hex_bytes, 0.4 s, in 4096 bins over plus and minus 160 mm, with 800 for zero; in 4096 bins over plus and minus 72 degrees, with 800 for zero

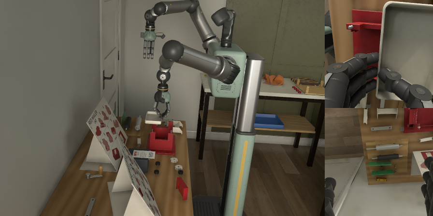R -60 422 2087, 0 100 0, -3 0 -100, 126, tips 0 -75 145, 23 74 147, 0 74 147, -23 74 147. L 35 705 1766, 1 100 0, -100 1 4, 0, tips 0 7 144, 23 -7 146, 0 -7 146, -23 -7 146. Base. Camera 909, 2 35 94, 100 -6 0

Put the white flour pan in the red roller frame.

7F97FF8048008008000008008008008008008008008008008008008007FD802801800800800FF98008008008008008008008008008008008006045BE7FE
